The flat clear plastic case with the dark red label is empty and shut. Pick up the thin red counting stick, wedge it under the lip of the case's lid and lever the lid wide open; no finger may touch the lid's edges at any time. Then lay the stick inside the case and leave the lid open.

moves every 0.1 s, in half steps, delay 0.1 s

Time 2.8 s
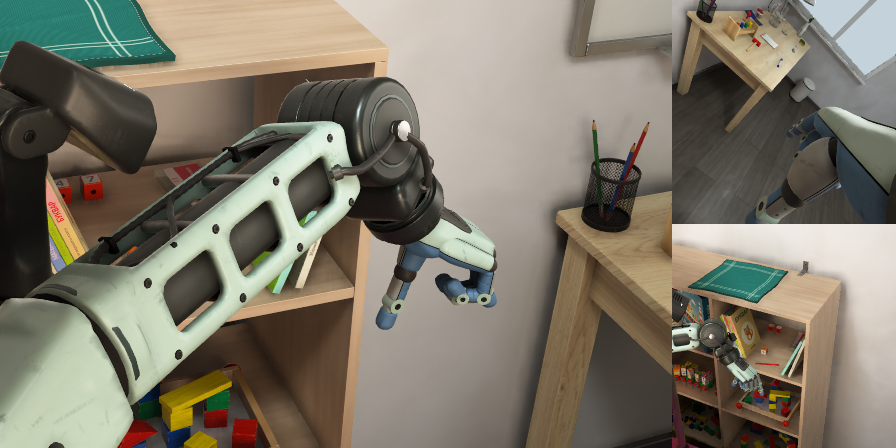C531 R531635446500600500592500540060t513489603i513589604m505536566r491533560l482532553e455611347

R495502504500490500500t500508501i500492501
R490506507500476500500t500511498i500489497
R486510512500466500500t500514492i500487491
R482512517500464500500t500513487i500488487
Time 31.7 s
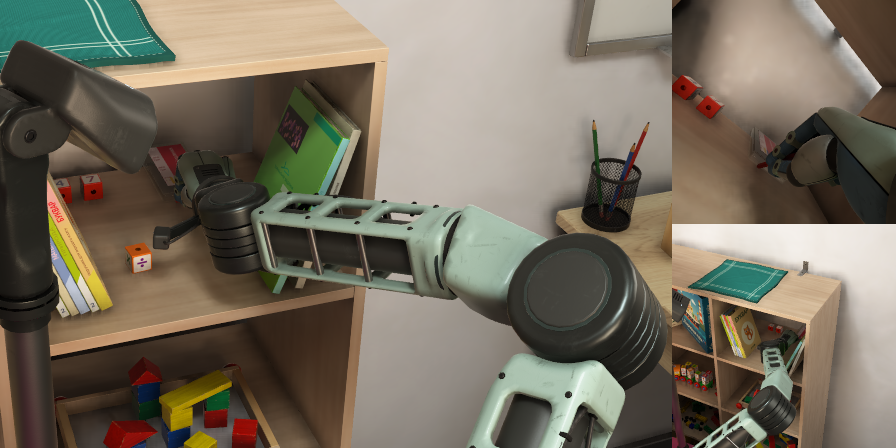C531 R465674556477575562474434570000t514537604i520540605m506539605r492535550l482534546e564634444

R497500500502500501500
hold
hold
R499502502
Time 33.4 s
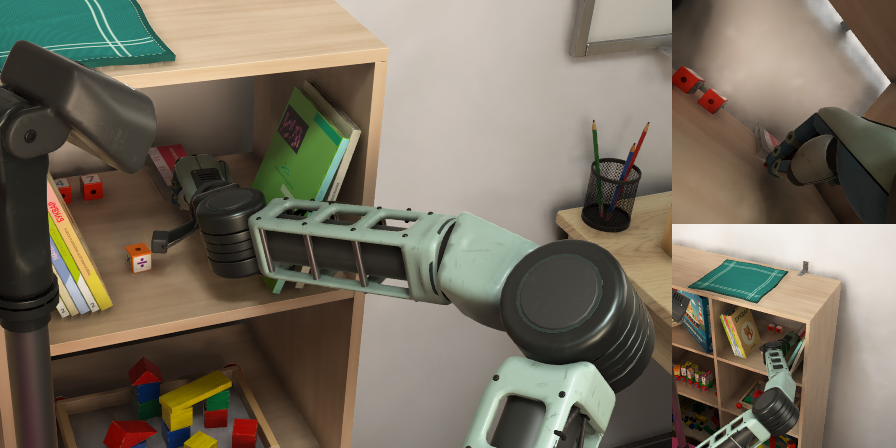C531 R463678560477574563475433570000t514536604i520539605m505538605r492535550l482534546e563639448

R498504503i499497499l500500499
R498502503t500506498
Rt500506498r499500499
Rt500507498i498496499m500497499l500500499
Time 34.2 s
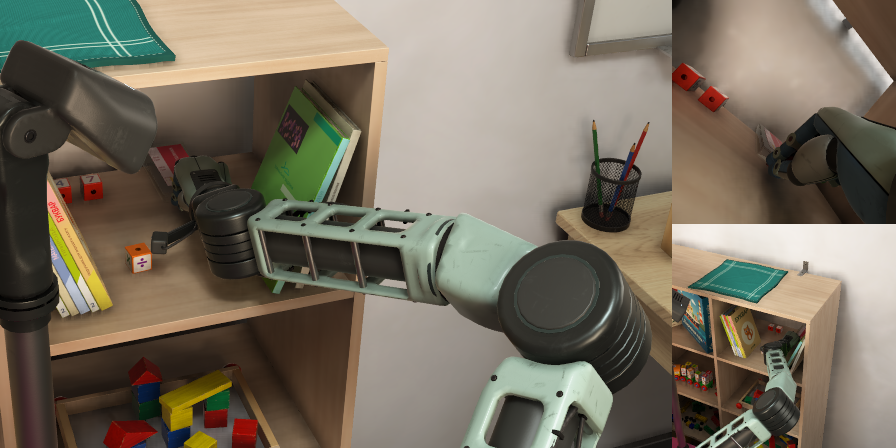C531 R463678561477574563475433570000t513536605i520540605m505537605r491535549l482534544e563639449

R496502502t504530482m498488491r500501499l500501499
R498504503t504531482m498488491
Rr500501498
Rm498487491l500500499
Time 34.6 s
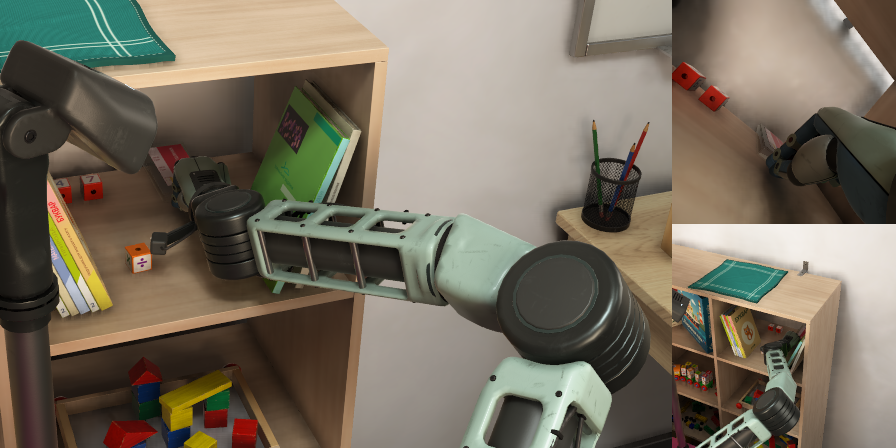C531 R463679561477574563475433570000t513537604i520537604m505536604r491536548l482535544e562640449

hold
hold
R500496497
R500492490501502498500e504496495
R496492489501508498500
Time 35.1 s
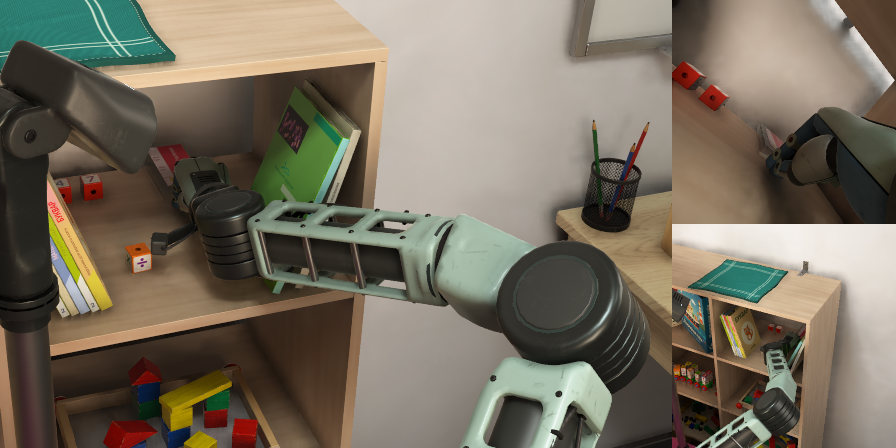C531 R463679561477574563475433570000t513537604i520537604m505536604r491536547l481535543e562639449

R492492491500516500500t503524488i496491496m499490494
R489490492500520500500t503523489i497492496m499491495
R489490492500520500500
R488492493500520500500
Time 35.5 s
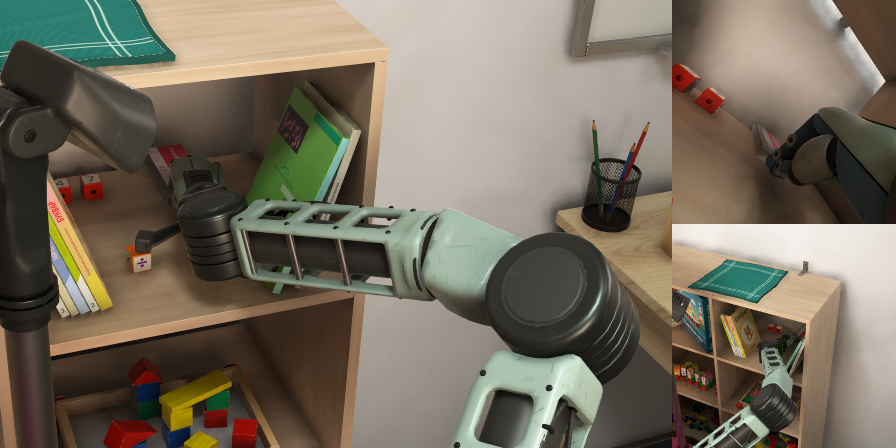C531 R462677559483574565481433572000t512537604i519538604m505536604r491536547l481535543e559637449

R488492493500520500500i500491496m499492495
hold
Rt504524488
R500498497i499493497
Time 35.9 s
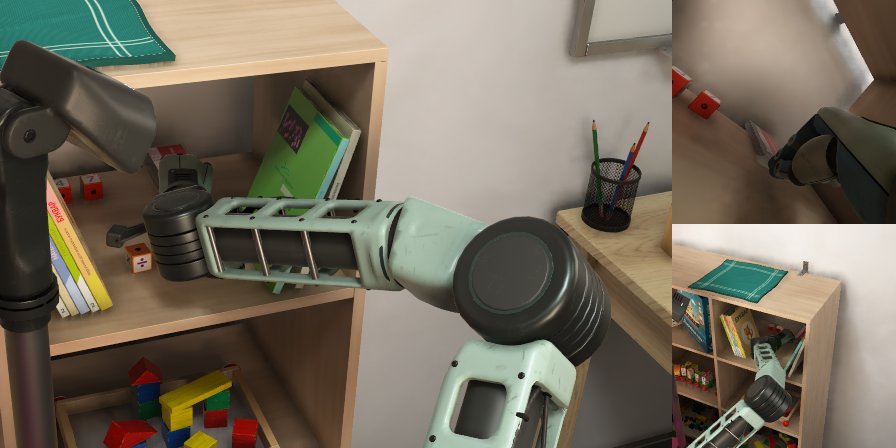C531 R460676558491574566491433574000t512536604i517537604m505536604r491536547l481535543e552634449

Re500504503
hold
Rt503523489
R498498499
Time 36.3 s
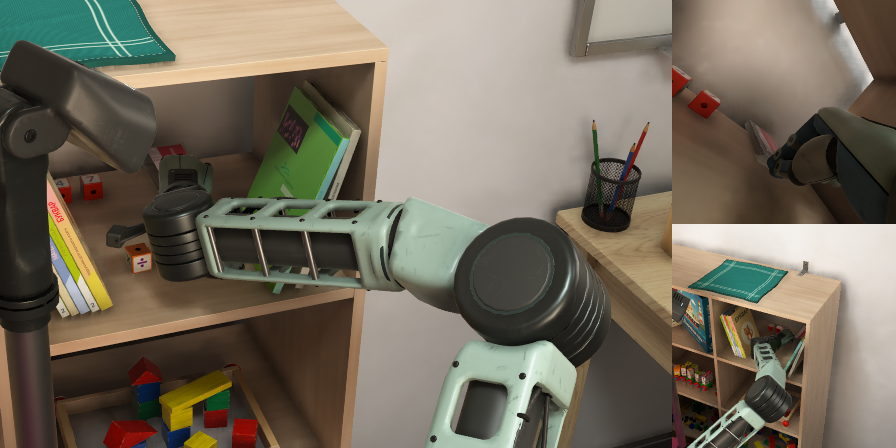C531 R460676558491574566491433574000t512536604i518537604m505536604r491536547l481535543e553634449

R499498502
R499498504
R498498506i498493497
R498498503
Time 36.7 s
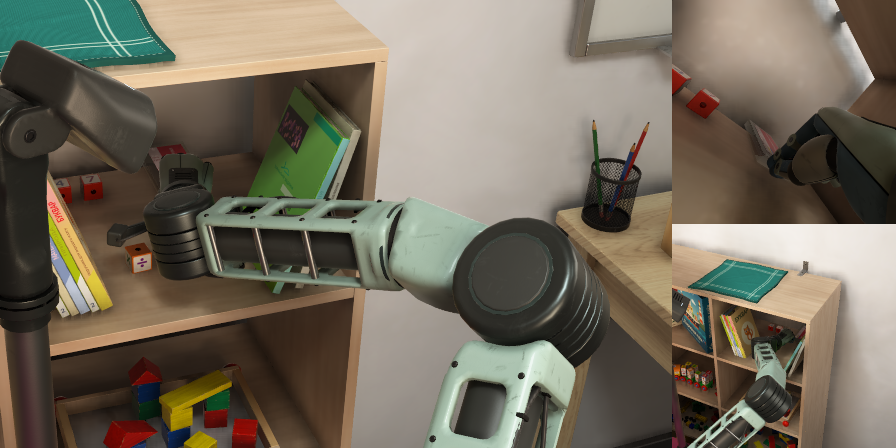C531 R460677559491574566491433574000t512536604i518537604m505536604r491536547l481535543e552634450

R498500503
Ri499491496
R499502502t504525488
R498504503t505528485i498490495m499491494
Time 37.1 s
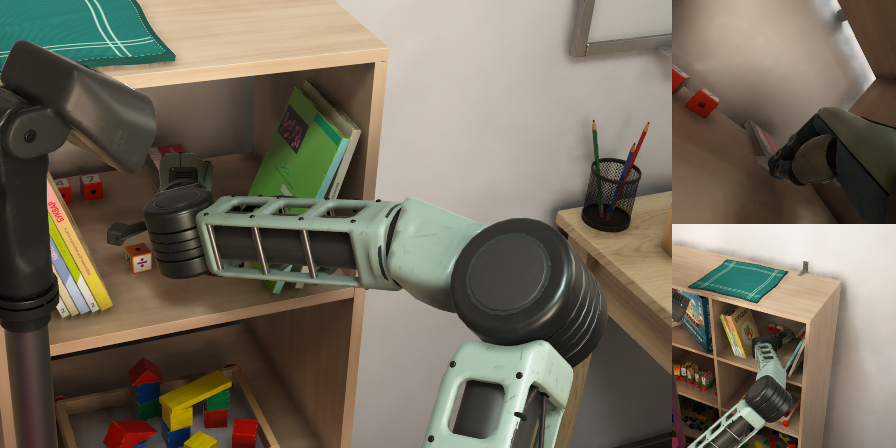C531 R460677560491574566491433574000t512536605i518537604m505536604r491536547l481535543e552635450

Rt504530483i497492496m498489492
R498502503t504531481m498488491
Ri497493497
hold
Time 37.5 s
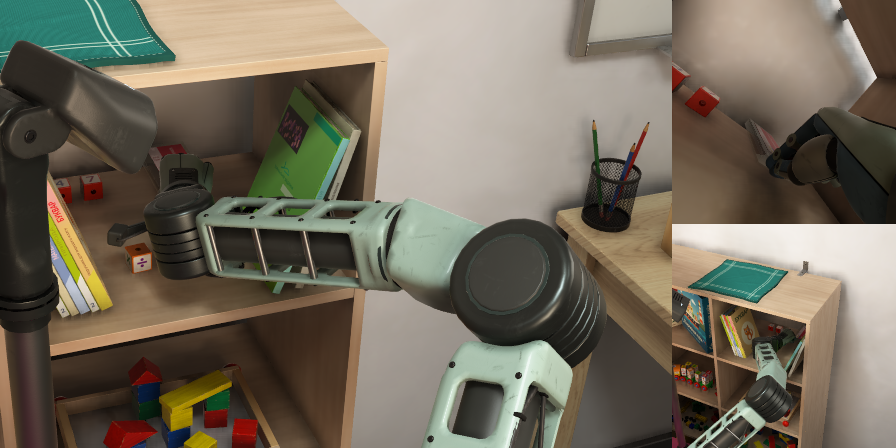C531 R460677560491574566491433574000t512537604i519537604m505536604r491536547l481535543e552635451

Rt504531482i497490495
Ri497485493m498488493
hold
R496500502i497490495
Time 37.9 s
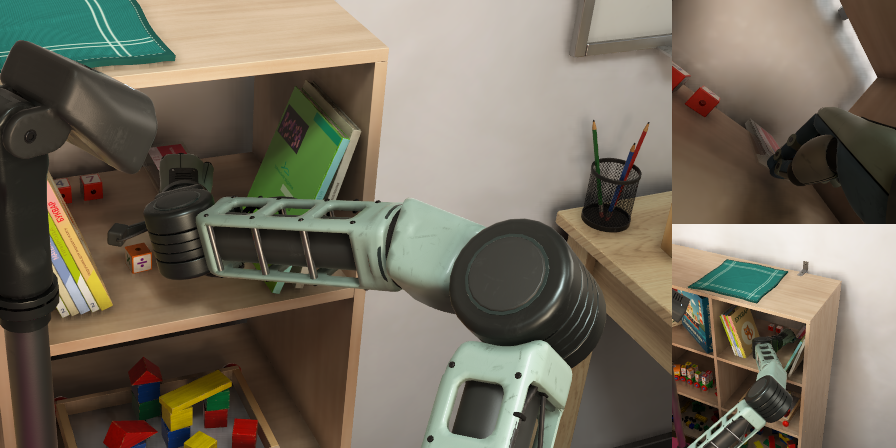C531 R460677561491574566491433574000t512536604i518536603m505536604r491536547l481535543e552635451

R496498502t504532481i498494497m498488492
R496498505i498495498
Ri498496498
R498498503
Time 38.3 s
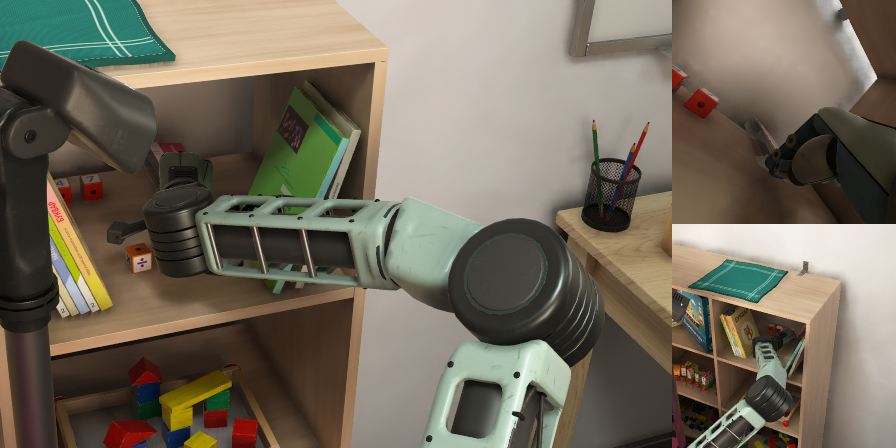C531 R460677561491574566491433574000t512536604i520536603m505536604r491536547l481535543e551635451

R499498504
hold
Rt504525488i495492496m498491494
hold
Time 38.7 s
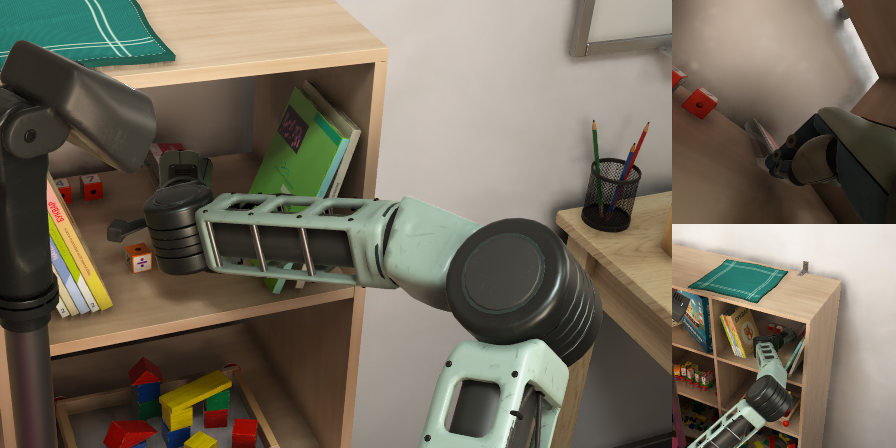C531 R460677562491574566491433574000t512536604i520536603m505536604r491536547l481535543e551635451

R498498499t503523489
R498496499i496493496
R498490499503502500500
R500482500506502499500m498491494e502502501
R500478500507500500500i496491496
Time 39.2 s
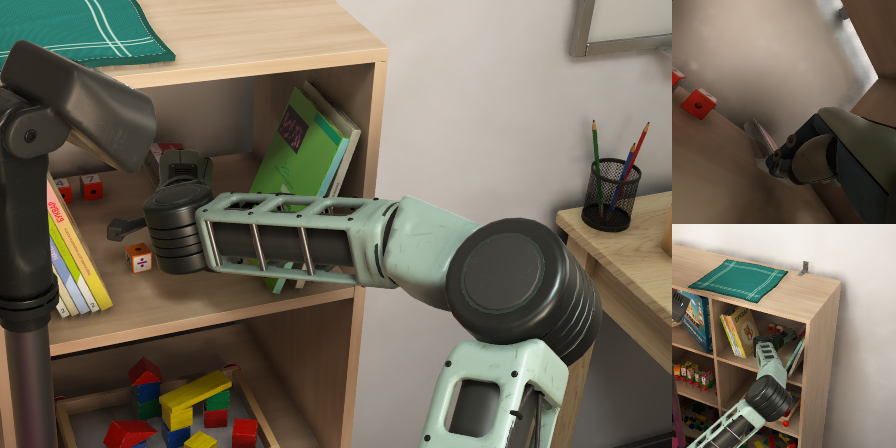C531 R460676562491574567491433573000t513537604i519537604m505536604r491536547l481535543e551635451

R502480501510500500500
R504482501512502501500
R509486502512504501500i496493496
R510484503512504501500
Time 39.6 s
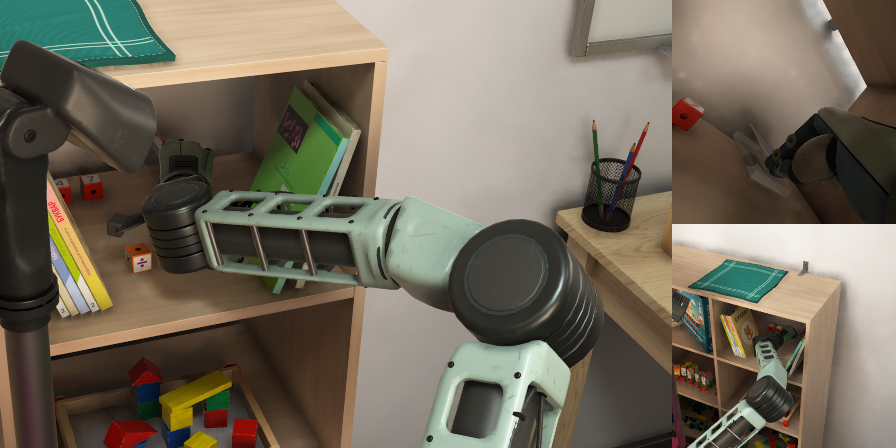C531 R460672563492569572492428569000t512537604i520536603m505537604r491536547l481535543e552636451

R510482503510502500500
R514484505509502502500m498490494
R516486505509502502500
R518488506507502500500
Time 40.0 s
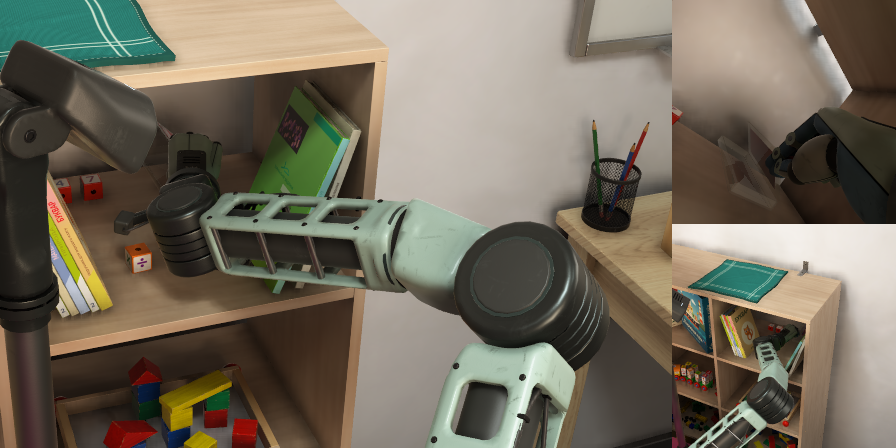C531 R463669564493564577494423564000t512537604i520536603m505537604r491536547l481535543e553636451

R516490505506504499500e509506502
R518492506503506500500
R518494506503504500500
hold
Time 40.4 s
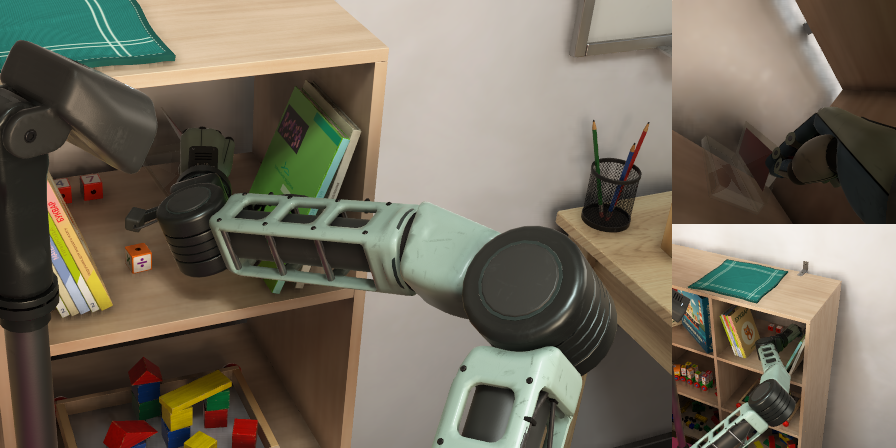C531 R467668566495561579496421561000t513537604i520536603m505537604r491536547l481535543e555637451

R503498500500502500500
hold
Rt502523489
R500496497i496493497
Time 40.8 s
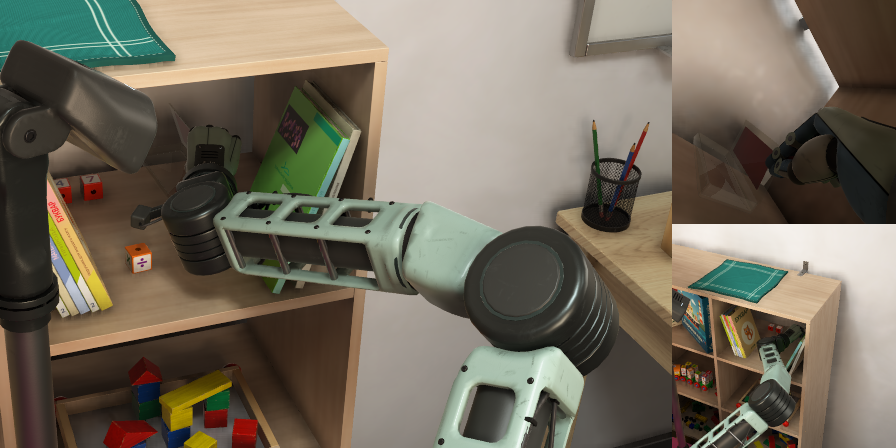C531 R469667567496560580497420560000t513537604i520536603m505537604r491536547l481535543e555637451

R504486501494504501500
R509476504488508499500
R511476508486512499500
R516482512484514501500
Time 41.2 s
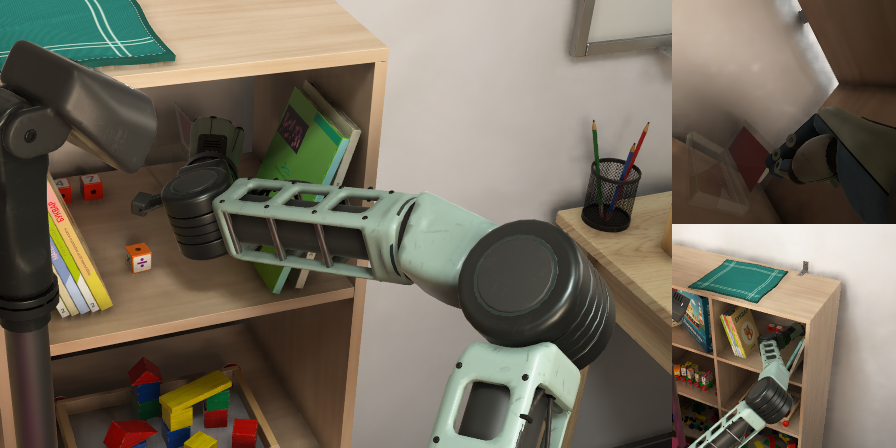C531 R471664568499565576499424565000t513537604i520537604m505537604r491536547l481535543e554634449

R519490512484516501500
R519494512484516501500e482496504
R518500513484516501500
R516506512484516501500
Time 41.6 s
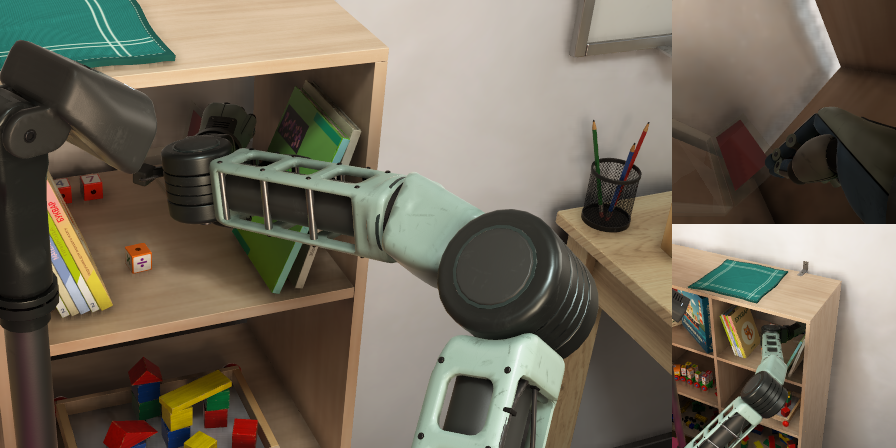C531 R475663571507573568508432573000t513537604i520537604m505537604r491536547l481535543e549632449

R513510510483518502500
R510512510485518504500
R508516509486516502500
R508518509486516502500
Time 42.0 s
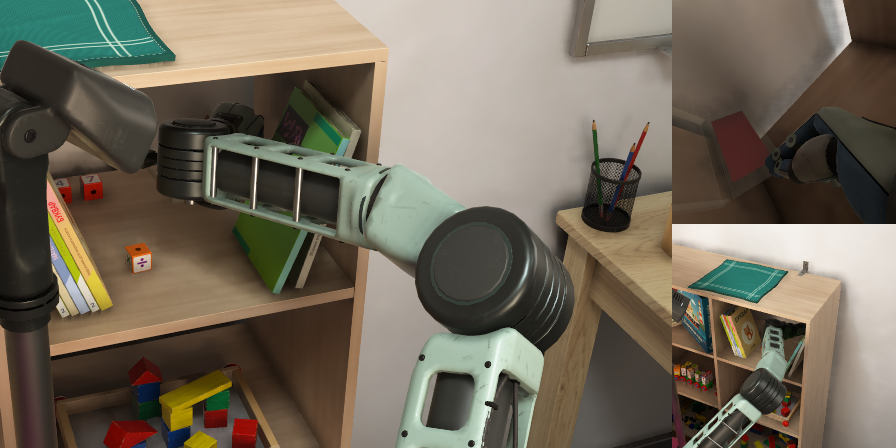C531 R478667573513581557519441579000t513537604i520537604m505537604r491536547l481535543e544633451

R503510502492510501500
R501502498
hold
hold
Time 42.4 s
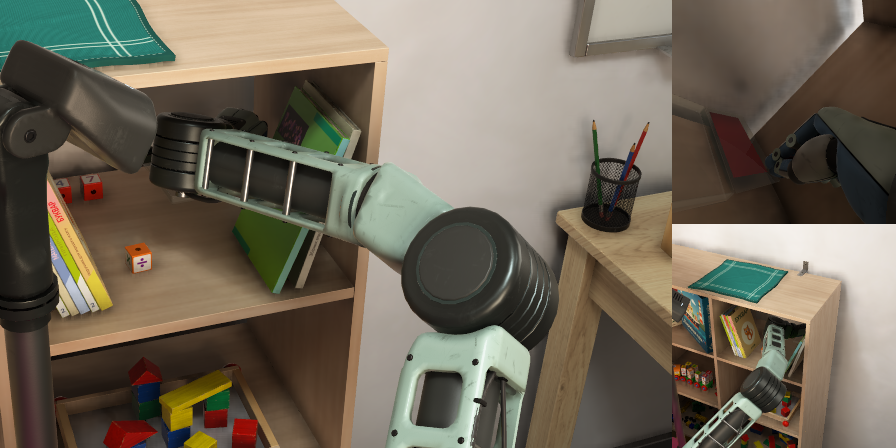C531 R479669574516584552524446581000t513537604i520537604m505537604r491536547l481535543e542634454

R480492493489492504500
R462490487477482507500
R454494485471478505500e502514511
R457506487471478505500
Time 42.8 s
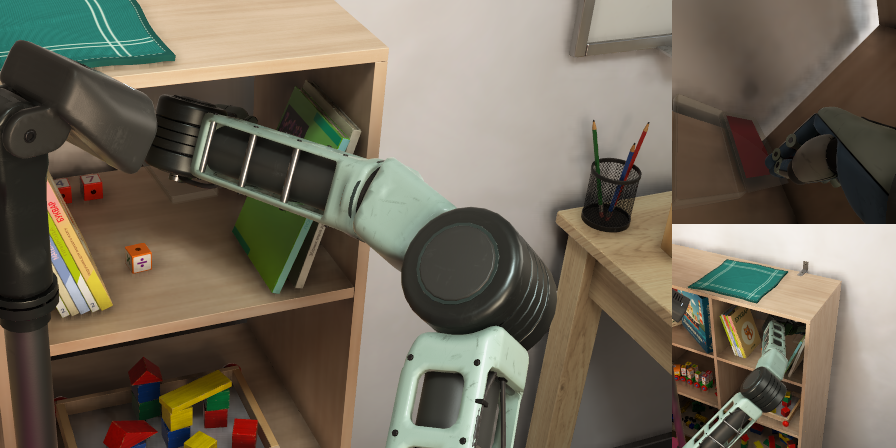C531 R474668572509590543518456588000t513537604i520537604m505537604r491536547l481535543e542635454

R461524488471480505500
R470532487472482504500
R485524486482490501500
R499510484492496501500
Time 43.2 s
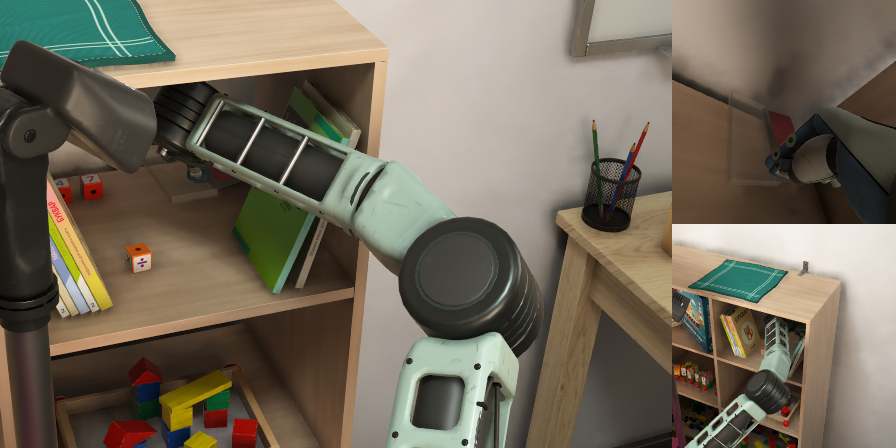C531 R467674569502597524507475597000t513537604i520537604m505537604r491536547l481535543e541640458

R510500480494500501500
R514498475494500501500
R513496472494500501500
R513496472494500501500
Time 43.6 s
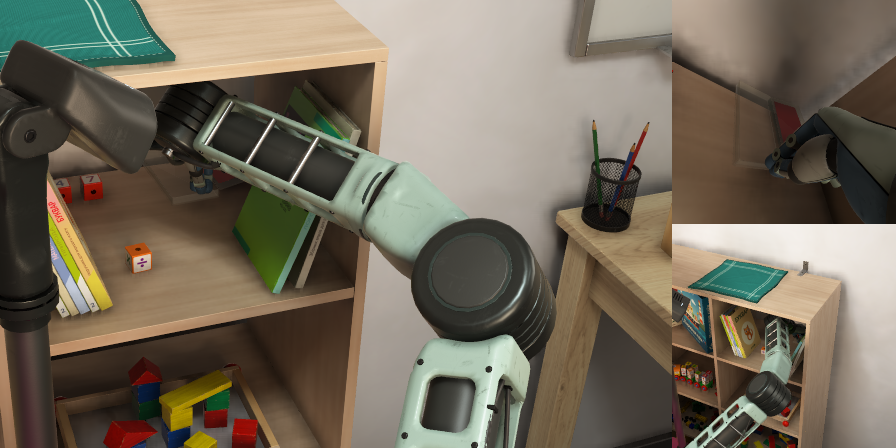C531 R469675565501598520506480598000t513537604i520537604m505537604r491536547l481535543e544639457

R513496472494500501500
R514496475496500499500
R515496474494500501500
R512496474494500501500
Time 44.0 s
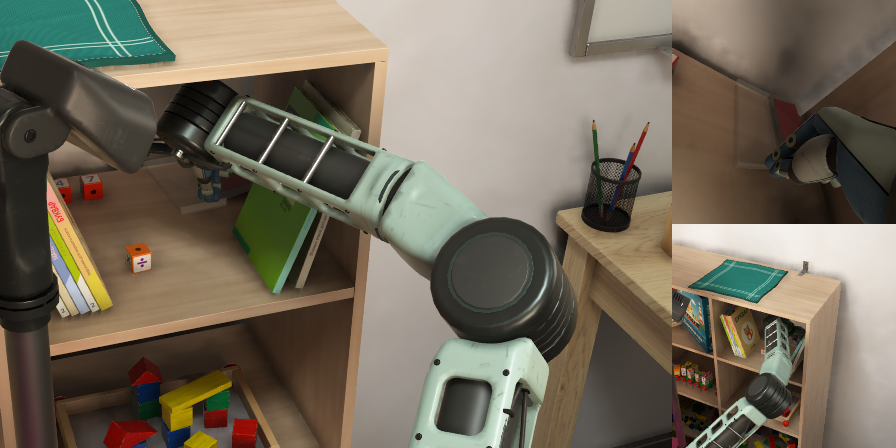C531 R472675560501599516506484598000t513537604i520537604m505537604r491536547l481535543e548637454

R508496483
R502498494498500499500e504504501
Re502506504
hold
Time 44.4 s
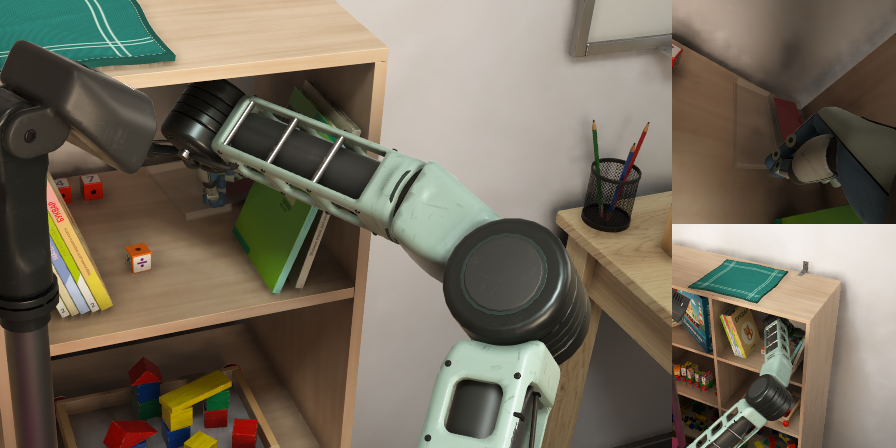C531 R474675557501599514506486599000t513537604i520537604m505537604r491536547l481535543e550636452

R496496499
R486494512502488494500
R475492526502476487500
R471494531505472484500
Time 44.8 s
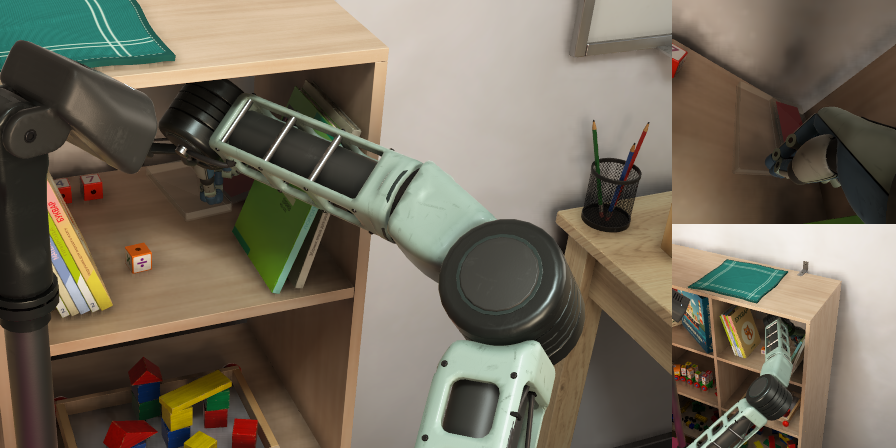C531 R472674559503599515500485599000t513537604i520537604m505537604r491536547l481535543e549637453

R474494528506474482500
R475496526507474480500
R475496526506474482500
R478496526506474482500
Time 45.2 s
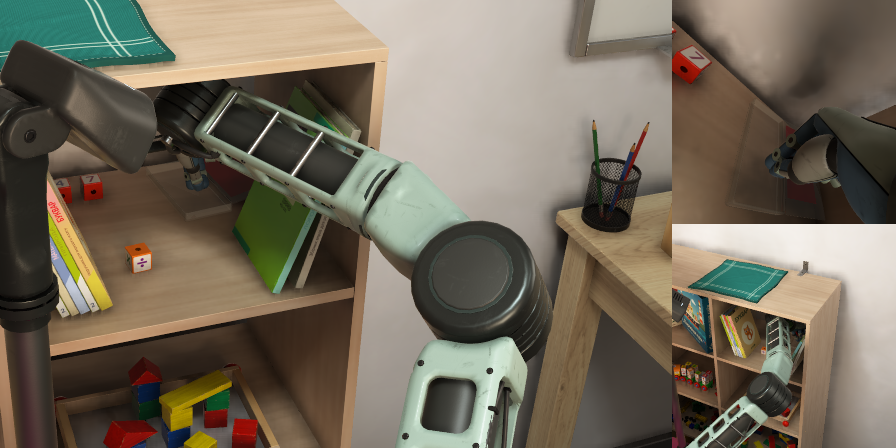C531 R467674566513597520478483596000t513537604i520537604m505537604r491536547l481535543e544641458

R480496523506474482500t501517493i497495498m499492496
R486500515502482487500t500506498i499498499m500497499
R494502505500488493500t500499500i500501500m500501500
R498500499500492493500t500498500i500502501m500503500
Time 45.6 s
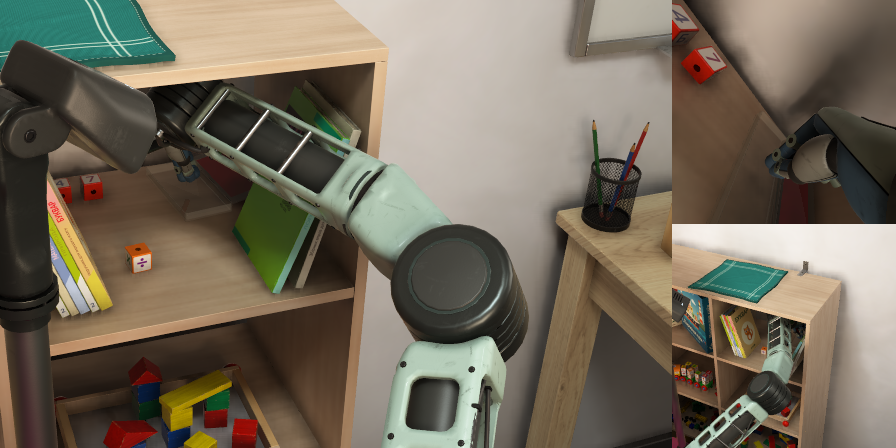C531 R463674571520595525461484591000t513537605i521537604m505536604r491536547l481535543e539644462

R501498496500492493500t499500500i499500500m500501500
R502498494501492496500t500498500i500501500m500502500
R504498495501492496500t500495500i500502500m501505500
R504498495499494494500t500487500i500514500m501516501r500499504l501499503
